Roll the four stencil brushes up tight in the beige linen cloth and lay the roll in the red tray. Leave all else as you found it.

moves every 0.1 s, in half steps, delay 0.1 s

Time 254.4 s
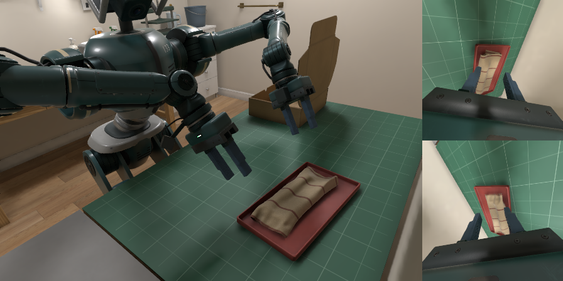C529 R508586365551580470444558560050e416525347 L555587410526581447556443440050e553532513

R541530472526500528500 L526530459532498522500
R553538465533500535500 L532538444540498528500
R550534468533500532500 L529534447539498526500
R548530471532500531500 L526530453536498523500
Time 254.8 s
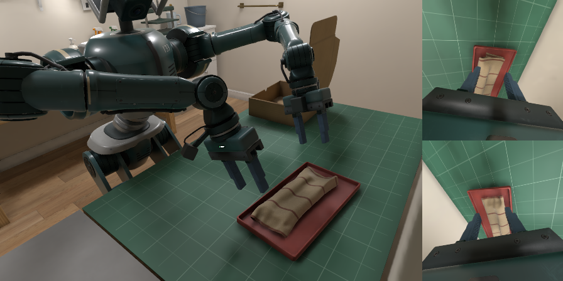C529 R516592359535593485436535568053e424527348 L560593401514593467564466431053e553531498

R546528469530500529500 L527528454533498523500
R539528474525500526500 L525528460530498521500
R532526478522502524500 L522528466527498518500
R525526483519502518500 L517526474521498512500
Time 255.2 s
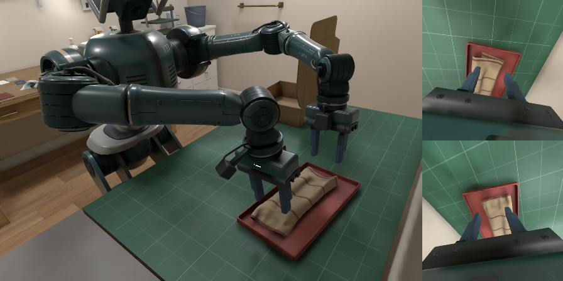C529 R525598353514599505431506572053e441535354 L565599392498599490568494427053e547536474

R517528488 L510530484511498508500
R508528494501500501500 L507528493
R503520497 L504518499
L503508500500500497500
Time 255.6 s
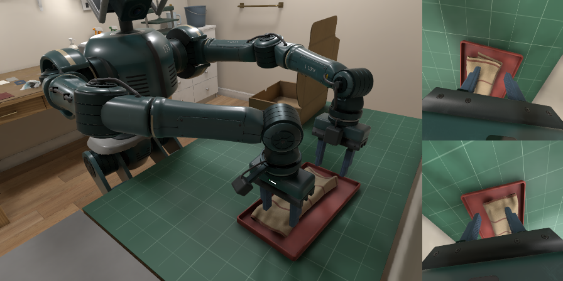C529 R528604352508599512431497573053e450542359 L566605389492600497568504427053e540543460

L503502500
hold
hold
R500502500500500500494 L500500500500500500494
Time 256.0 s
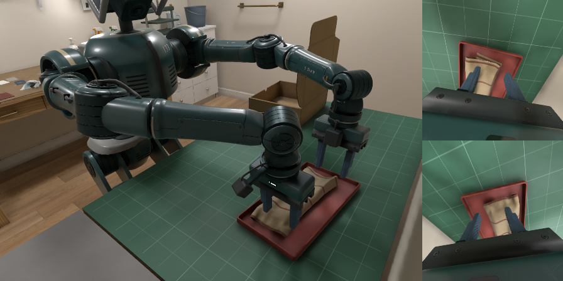C529 R528605351509599511432498573053e450542359 L566605389493600498568503427053e540544460

R501510501 L500510497
R504524501 L496524493
R503532500 L496534493
R503534500 L499534496
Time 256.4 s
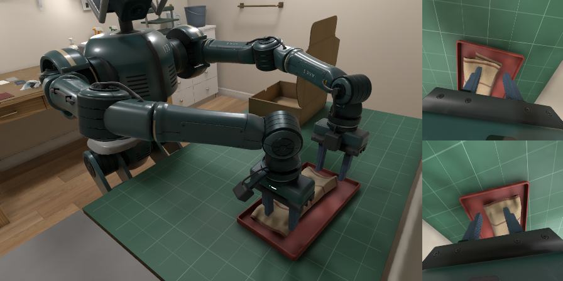C529 R528608352509599511431498573047e450544359 L566608389493600498568503427047e539545459

R501528501 L501526499
R500520503500500500488 L500520500500500500488
R497510503 L497512503
R493506507500500500485 L493506507499500499477
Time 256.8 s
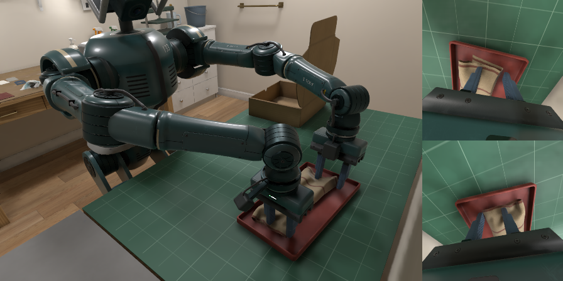C529 R528613352509599511432498573035e451547360 L566614388493600498568503427042e539548458

R490502510 L490500510
R490500510500500500490 L492500511500500500490
R490502510500500500490 L490502510500500500490
R490504510500500500492 L490504510500500500491
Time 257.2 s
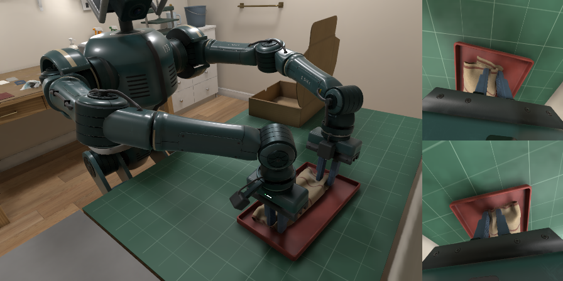C529 R526613354509599511432498573014e449546358 L564614390493600497568502427014e541547461

R492504509500500500493 L492504509500500500493
R493504507 L493504507
R494504506 L494504506501500501495
R494504506 L496502504
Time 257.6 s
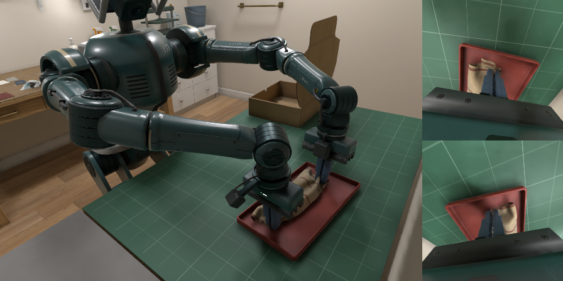C529 R525614355509599511432498573004e447546357 L562614392494600497568502427003e543546464

R497504503
L500504500
R500504500
hold
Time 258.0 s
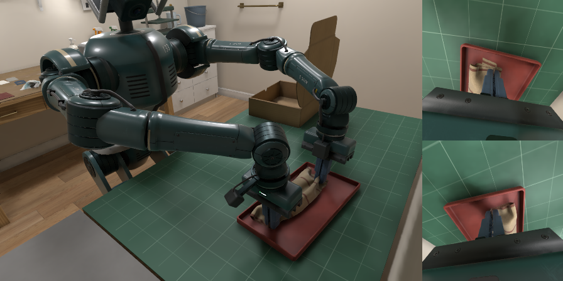C529 R525614356509599511432498573004e447545356 L562615392493600497568503427002e544546465

hold
hold
hold
R497494503 L500492503497500497500
R493482504496500499500 L497480506496500496500
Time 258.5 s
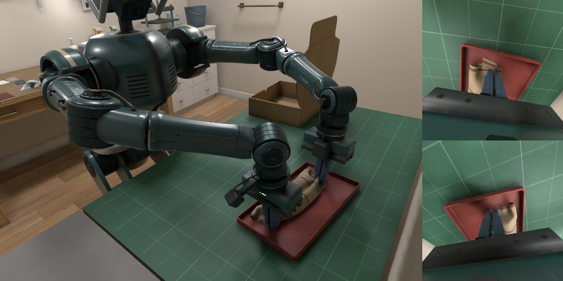C529 R525614356509599511432498573004e447546356 L562615392493600497568503427002e543546465

R489468509493500496495 L495466511493500496500
R486460512493500493500 L488458516491500494500
R485460513494500494500 L486458517493500493500
R485464513494500494500 L486464514494500494500
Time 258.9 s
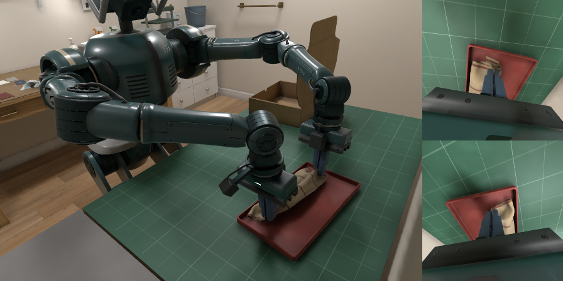C529 R523608357512599508432502573003e443541354 L561609394497600493568497427002e547542471

R489474509494500494500 L489476512496500496500
R493484507496500496500 L493484507496500496500
hold
hold
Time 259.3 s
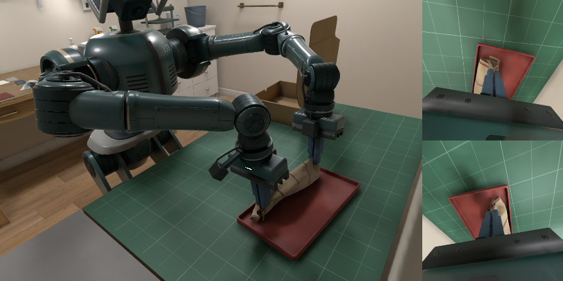C529 R520602359515599504432508573003e438537352 L558603397501599489568492427002e549537477

hold
hold
hold
R500488500 L500488500
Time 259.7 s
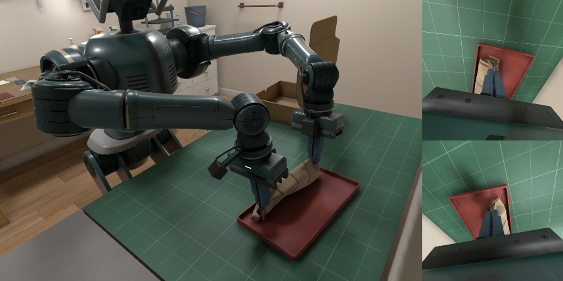C529 R520602360515599504432508573003e438537352 L558603397501599489568491427002e549537478

R500476500 L500476500
R500468500 L500468500
R500470500 L499470501
R500474500 L500474500
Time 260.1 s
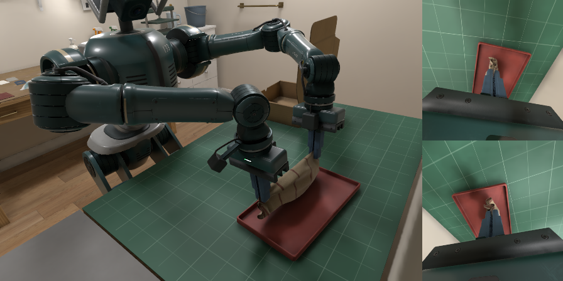C529 R520598360515599504432508573003e438535352 L558598397501599489568491427002e549535478

R500478500 L500478500
R501486499 L500486500
L500492500
R500498500
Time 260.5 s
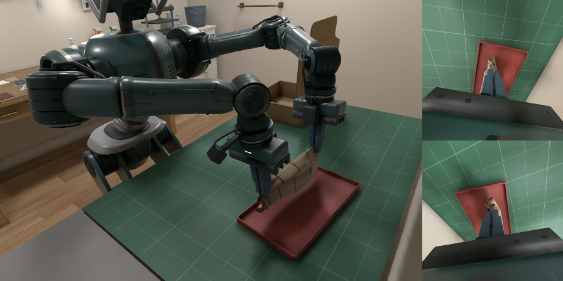C529 R520594359515599504432508573003e438533353 L558594397501599489568491427002e548533478

hold
hold
hold
hold
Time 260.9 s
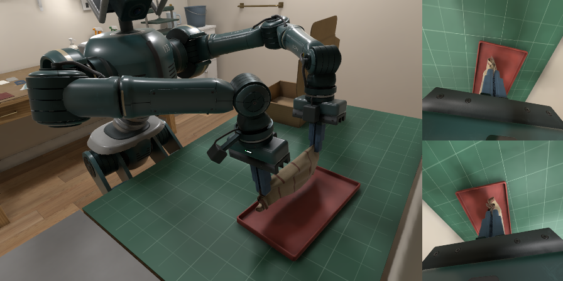C529 R520594360515599504432508573003e438533353 L558594397501599489568491427002e548533478

hold
hold
hold
hold
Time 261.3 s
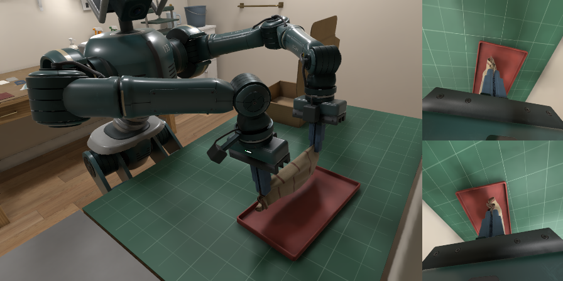C529 R520594359515599504432508573003e438533353 L558594397501599489568491427002e548533478

hold
hold
hold
R487500510 L487500510
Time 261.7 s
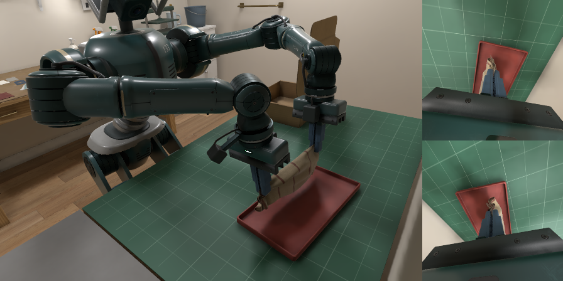C529 R520594359515599504432508573003e438533353 L558594397501599489568491427002e548533478

R474500522 L474500522
R454498536499500499500 L454500536499500499500
R439500546497500497500 L440502548497500497500
R426504554497500497500e443478484 L429506556497500497500e511480558
